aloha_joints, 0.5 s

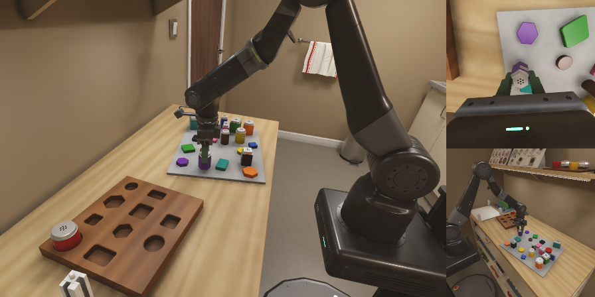R joints 9 44 87 0 49 -20, 548 -143 61, 0 0 -100, 18 -98 0, 36. Torso joints 499. Camera 384 537 497, 13 -86 -50, -98 -20 8
[0.156, 0.776, 1.516, 0.000, 0.851, -0.341, 0.33, 0.499]

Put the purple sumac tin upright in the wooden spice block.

[0.021, 0.699, 1.457, -0.001, 0.988, -0.246, 0.24, 0.499]
